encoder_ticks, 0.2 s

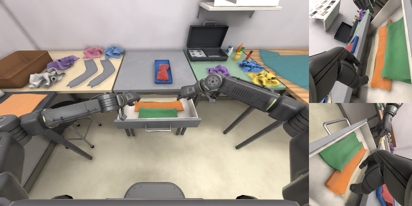R joints 75 52 -84 94 102 -48 -69, 562 -166 806, 38 1 -92, -6 100 -2, 29, tips 12 11 104, 13 68 105, 5 37 62, -9 34 55, -18 33 50. L joints 65 52 -84 115 29 -39 30, 547 109 794, 42 0 -91, -60 75 -28, 9, tips 13 -24 103, 13 -55 104, 5 -36 62, -8 -34 55, -18 -33 50. Torso joints 600. Base. Head 0 49. Camera 133 0 1267, 66 0 -75, 0 -100 0
2900,2642,1095,3120,3205,1502,1268,29,12,11,104,13,68,105,5,37,62,-9,34,55,-18,33,50,2790,2640,1090,3352,2376,1604,2388,9,13,-24,103,13,-55,104,5,-36,62,-8,-34,55,-18,-33,50,600,0,0,2048,2048,2603

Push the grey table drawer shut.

2912,2735,1114,3196,3204,1525,1343,34,12,6,104,13,72,105,5,37,62,-9,34,54,-18,33,49,2694,2693,1124,3477,2150,1558,2505,10,13,-24,104,13,-54,105,5,-36,63,-8,-34,56,-19,-33,50,600,0,0,2048,2048,2603
